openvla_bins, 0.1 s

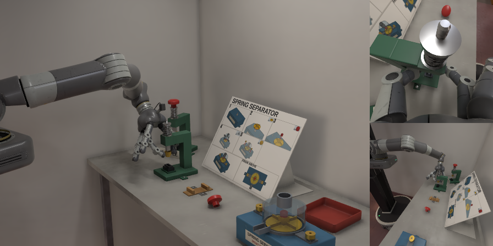R -68 103 1892, 46 83 -31, -74 17 -65, 32, tips 0 -29 176, 30 124 157, 0 27 178, -30 124 157. Base. Camera 1528, -3 -96 -27

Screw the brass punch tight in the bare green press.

128 128 128 128 127 128 44 128 132 128 128 128 128 128 124 128 128 128 128 128 128 128
